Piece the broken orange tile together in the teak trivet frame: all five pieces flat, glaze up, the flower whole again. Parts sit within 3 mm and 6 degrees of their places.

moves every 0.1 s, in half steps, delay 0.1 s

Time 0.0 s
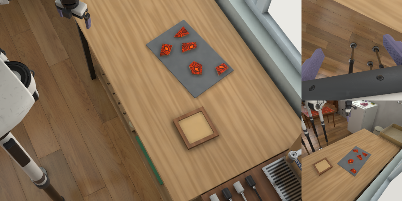C564 R416871521497600508589506456110e331817496

hold
R507500498501502498500
R517498496505502497500
R535496493508504497500
R553496491511508494500
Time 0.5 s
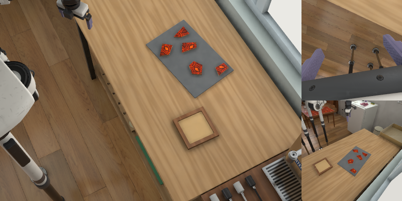C564 R419871520498599511589506455110e331816496

R576496486514510491500
R594496484515510489497
R606496481515510489500
R611496480515510489493
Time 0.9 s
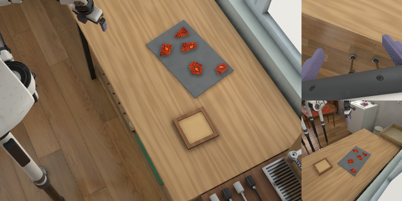C564 R436870517506598521586506449107e341814502

R609496481513510488500
R608496480513510488491
R608496480513510488500
R609498481513510488488
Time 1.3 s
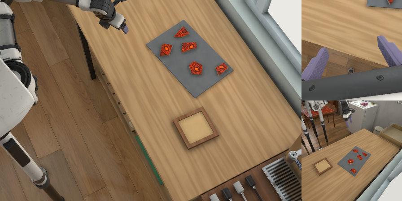C564 R460869514515594530582504444091e360812508

R609498481513510488500
R608498480513508488489
R608498480513508488500
R609500481512510489491
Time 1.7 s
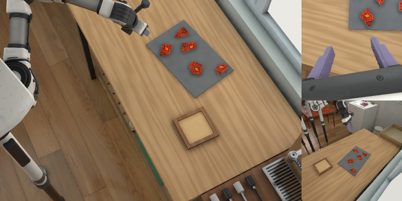C564 R484869510525589538579503439068e380811510

R609500481511510488500
R609498481512510486493
R609500481512508486500
R609500481511508488497
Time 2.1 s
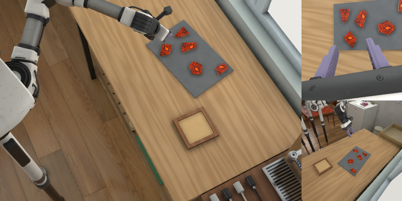C564 R508869506535583543574503433052e399813508

R608502483511510488500
R608502483512510486500
R609500481512510486500
R609502481510510485500
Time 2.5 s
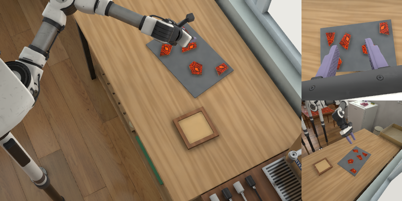C564 R531869502545576546570502429049e418816503

R608504483512510484500
R608506483512512484500
R600508483510512485500
R584510489510510485500
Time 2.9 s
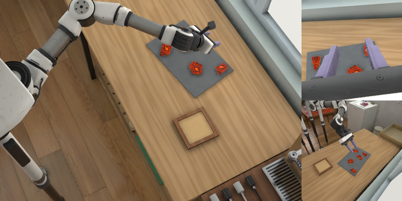C564 R555870498557567548564500423049e434822495

R562512493509506489500
R540518497507504492500
R521514500502504494500
hold
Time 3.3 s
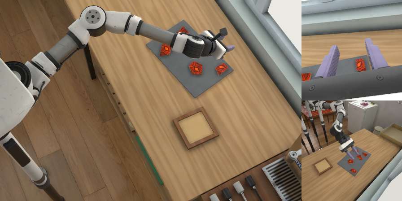C564 R567873496563560549560500420049e443828489

R499502502501500498500
hold
R500500500
R502504501
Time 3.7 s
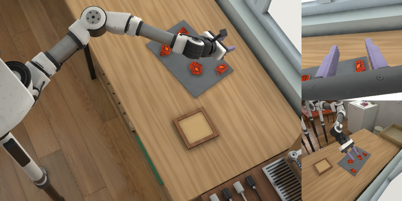C564 R568873496564559548560500420049e443829489

R500512500e500512500
R500526500e500526500
R499538502e500536500
R500548500e500544500
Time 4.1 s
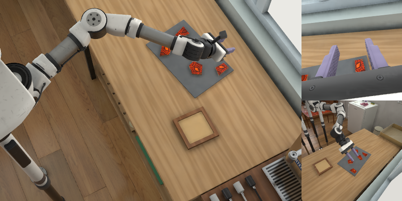C564 R568877496564559548560500420049e443832489

R500552500e500548500
R500550500e500548500
R500548500e500546500
R500544500e500544500
